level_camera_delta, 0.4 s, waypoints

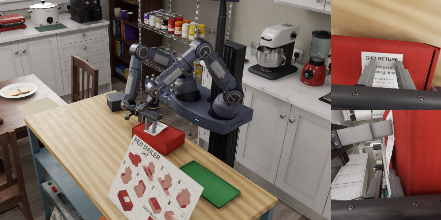R -28 984 1657, 76 9 -65, -7 100 6, 13. L -60 989 1580, -7 99 -8, -76 0 65, 36. Base. Camera 1075, 1 48 88, 100 -2 0

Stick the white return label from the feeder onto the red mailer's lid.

R506498507500500500501 L500504500500500500501 B500500500
